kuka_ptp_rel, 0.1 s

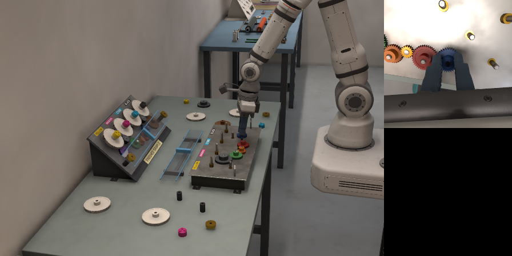R joints -4 12 139 5 21 -18, 422 36 90, 14 4 -99, 31 -95 0, 16. Torso joints 503. Base. Camera 105 1619 823, 28 -87 -41, -96 -29 -3

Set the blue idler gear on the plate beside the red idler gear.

PTP_REL {A1 -0.06, A2 0.46, A3 0.03, A4 0.08, A5 -0.48, A6 -0.04}
GRIP(0.0)
